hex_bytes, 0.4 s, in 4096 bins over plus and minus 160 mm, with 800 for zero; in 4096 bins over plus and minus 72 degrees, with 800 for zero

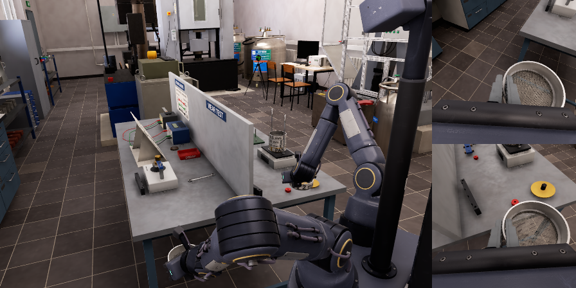R 311 684 1287, -5 59 81, 100 0 6, 6. L -159 669 755, -56 58 59, 73 0 68, 6. Base. Camera 848, -1 36 93, 100 4 0

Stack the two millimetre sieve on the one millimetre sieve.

800805801800800800FFA8018057FC800800800FFF5A7200873
